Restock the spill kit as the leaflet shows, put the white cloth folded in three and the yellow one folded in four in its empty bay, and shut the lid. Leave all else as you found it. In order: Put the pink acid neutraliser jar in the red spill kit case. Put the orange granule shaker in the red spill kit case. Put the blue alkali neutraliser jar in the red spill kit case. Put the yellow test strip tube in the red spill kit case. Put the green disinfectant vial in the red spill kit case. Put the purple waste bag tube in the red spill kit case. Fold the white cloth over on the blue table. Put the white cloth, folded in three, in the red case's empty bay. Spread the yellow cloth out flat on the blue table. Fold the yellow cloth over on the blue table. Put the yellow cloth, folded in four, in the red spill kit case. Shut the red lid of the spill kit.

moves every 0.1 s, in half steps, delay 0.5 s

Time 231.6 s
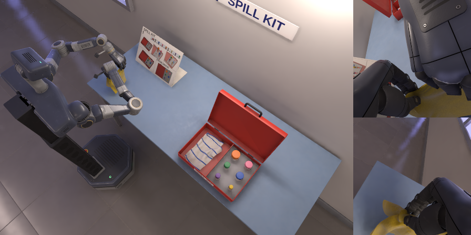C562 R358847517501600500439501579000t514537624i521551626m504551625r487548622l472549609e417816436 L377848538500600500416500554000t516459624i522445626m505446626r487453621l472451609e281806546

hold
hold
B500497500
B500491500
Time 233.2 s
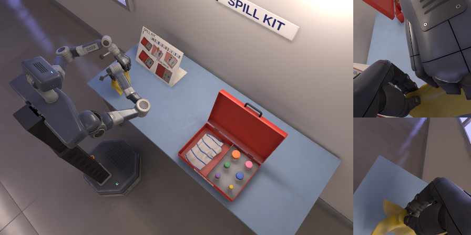C562 R372845506501600500439500579000t514537624i521551626m504551625r487548622l472549609e432813427 L391846527500600500416500554000t516459624i522445626m505446626r487453621l472451609e295806530

B501431499
B500430499
B500429500
B501429499
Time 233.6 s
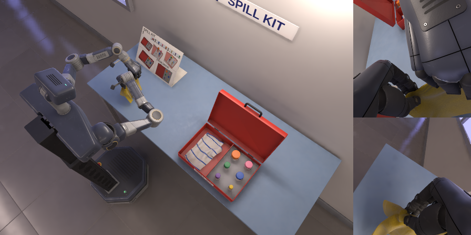C562 R393845488500600500439500579000t514537624i521551626m504551625r487548622l472549609e451813410 L412846509500600500416500554000t516459624i522445626m505446626r487453621l472451609e315806513

B501430499
B501431499
B501433500
B501435500
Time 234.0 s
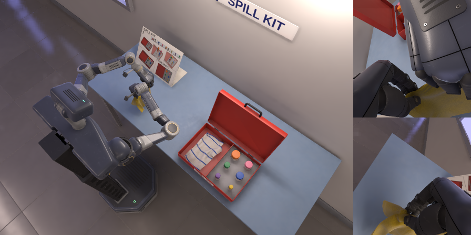C562 R419845464500600500439500579000t514537624i521551626m504551625r487548622l472549609e480813384 L438846485500600500416500554000t516459624i522445626m505446626r487453621l472451609e343806487

B501438499
B501442499
B501446499
B501450500
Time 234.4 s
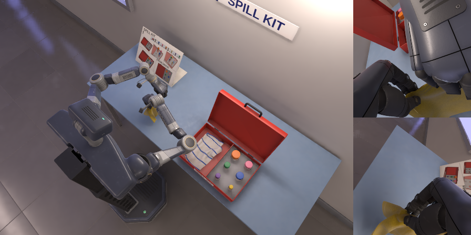C562 R440845446500600500439500579000t514537624i521551626m504551625r487548622l472549609e497813368 L459846466500600500416500554000t516459624i522445626m505446626r487453621l472451609e361806472

B500455500
B500461500
B500467499
B501473499
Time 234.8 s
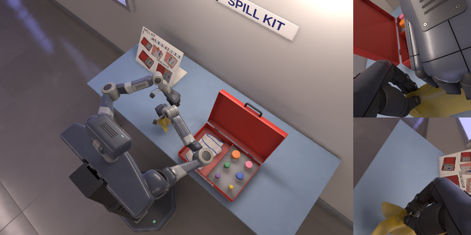C562 R460845428500600500439500580000t514537624i521551626m504551625r487548622l472549609e518813349 L479845448499600500416500555000t516459624i522445626m505446626r487453621l472451609e382806453

B501479500
B500485500
B500491500
hold
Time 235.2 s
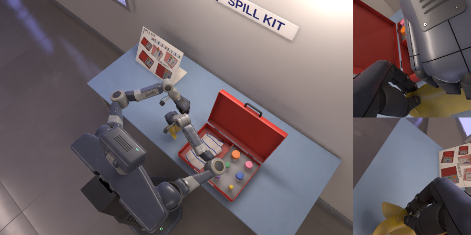C562 R475845414500600500439500580000t514537624i521551626m504551625r487548622l472549609e533813335 L494845435499600500416500555000t516459624i522445626m505446626r487453621l472451609e397806439

hold
hold
hold
hold
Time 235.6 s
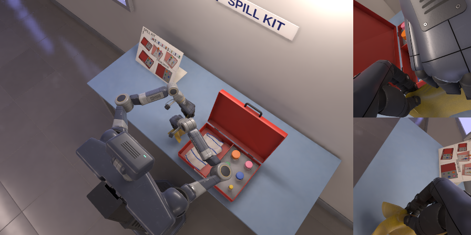C562 R481845409500600500440500580000t514537624i521551626m504551625r487548622l472549609e541813328 L501846429499600500416500555000t516459624i522445626m505446626r487453621l472451609e405806433

hold
R501498496 L501498496
hold
hold
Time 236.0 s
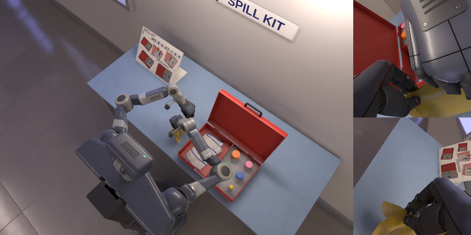C562 R481845409501600500439500580000t514537624i521551626m504551625r487548622l472549609e541813328 L500846430500600500416500555000t516459624i522445626m505446626r487453621l472451609e406806432

hold
hold
hold
hold
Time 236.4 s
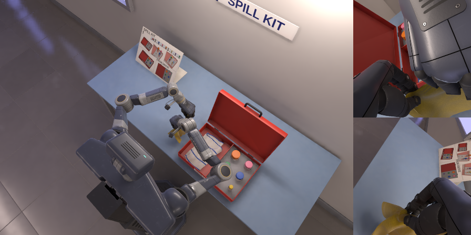C562 R481845409500600500439500580000t514537624i521551626m504551625r487548622l472549609e541813328 L500846429500600500416500555000t516459624i522445626m505446626r487453621l472451609e406806432

hold
hold
hold
hold
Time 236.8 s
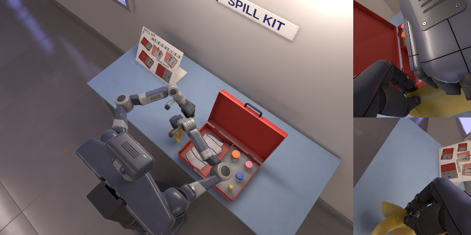C562 R481845409500600500439500580000t514537624i521551626m504551625r487548622l472549609e541813328 L500846429500600500416500555000t516459624i522445626m505446626r487453621l472451609e406806432

hold
hold
hold
hold
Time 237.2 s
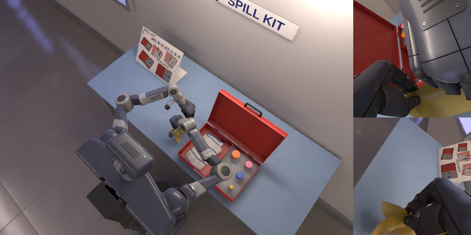C562 R481845409500600500439500580000t514537624i521551626m504551625r487548622l472549609e541813328 L500846429500600500416500555000t516459624i522445626m505446626r487453621l472451609e406806432

hold
hold
hold
hold
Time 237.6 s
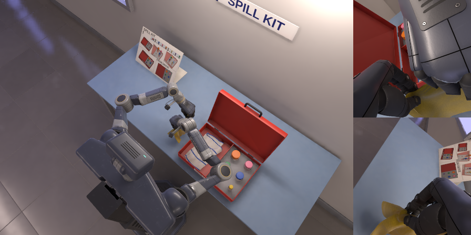C562 R481845409500600500439500580000t514537624i521551626m504551625r487548622l472549609e541813328 L500846429500600500416500555000t516459624i522445626m505446626r487453621l472451609e406806432

hold
hold
hold
R523510484 L523504486
R546516469500502500500 L546512471
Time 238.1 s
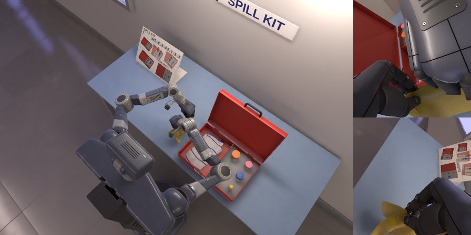C562 R481845409500600500439500580000t514537624i521551626m504551625r487548622l472549609e541813328 L500846429500600500416500555000t516459624i522445626m505446626r487453621l472451609e406806432

R557518460 L557514462
R556516458 L557512460e551498496
R550514454e521516441 L552510457e549496495
R547512453e519514439 L549508454e548498493
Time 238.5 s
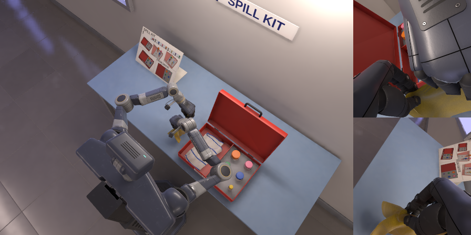C562 R481845409501600500439500580000t514537624i521551626m504551625r487548622l472549609e541813328 L501846429500600500416500555000t516459624i522445626m505446626r487453621l472451609e406806432

R547512451e513516439 L547508453
R547514451e511516439 L546510455
R547518453e507518440 L546516455
R544522454e502520442 L546522457
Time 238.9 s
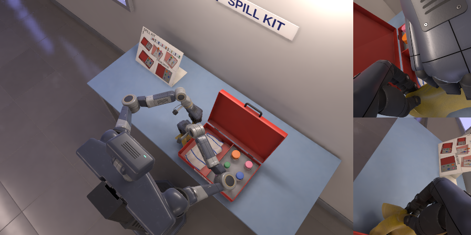C562 R494849401500600500440500580000t514537624i521551626m504551625r487548622l472549609e546818317 L513849421499600500416499555000t516459624i522445626m505446626r487453621l472451609e415806431

R541528458e497522445 L543528460
R538534461e494522448 L538534461
R536538462e491522450 L535536464501502498500
R533540464500502500500e488522453 L535540466
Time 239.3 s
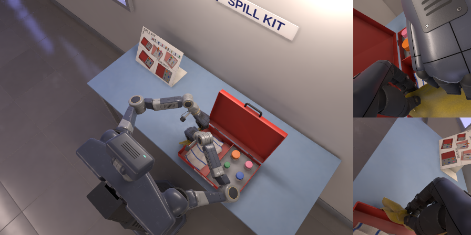C562 R504852390500600500440500580000t514537624i521551626m504551625r487548622l472549609e549821303 L524852411499600500416500555000t516459624i522445626m505446626r487453621l472451609e425806430

R533544466e485522456 L534542468
R532544468e484520462 L532542469
R530542469e485518467 L529540471
R527540470e485516471 L526538474
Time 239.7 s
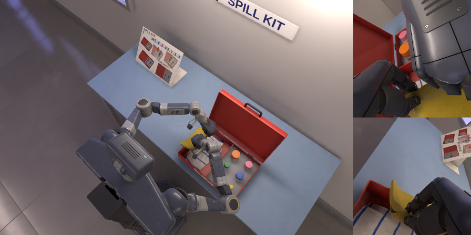C562 R514858381500600500440500580000t514537624i521551626m504551625r487548622l472549609e548826291 L533859402499600500416500555000t516459624i522445626m505446626r487453621l472451609e435808426

R524538474 L523536477
R521534479 L520534481
R513534485 L514530487
R507534490 L507532491
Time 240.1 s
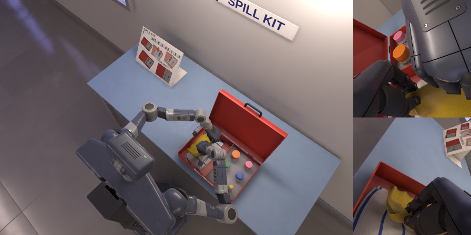C562 R521868374500600501441499580000t514537624i521551626m504551625r487548622l472549609e545831280 L541868394499600500417500555000t516459624i522445626m505446626r487453621l472451609e443812420

R504534495 L501532496
R499532498 L498528501
R498520499 L498518501
hold
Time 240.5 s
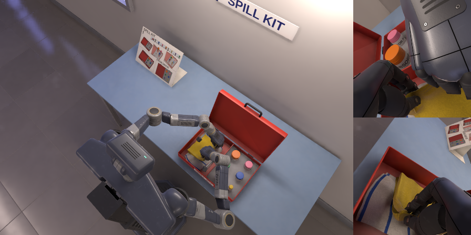C562 R527876369500600501441499580000t514537624i521551626m504551625r487548622l472549609e542834274 L546876389500600500417500555000t516459624i522445626m505446626r487453621l472451609e449815415

R496502499
hold
hold
R498500499
